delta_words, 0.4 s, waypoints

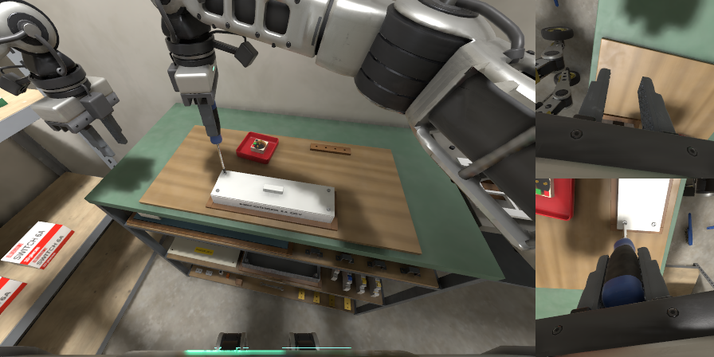R -114 238 341, 0 100 0, 9 0 -100, 29. L -336 280 327, 0 100 0, 20 0 98, 32. Base. Head 0 50. Camera 449, 0 77 64, 100 0 0

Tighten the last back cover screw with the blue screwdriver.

R left 1 ccw 52 close 29 L right 0 B500500500 E502495
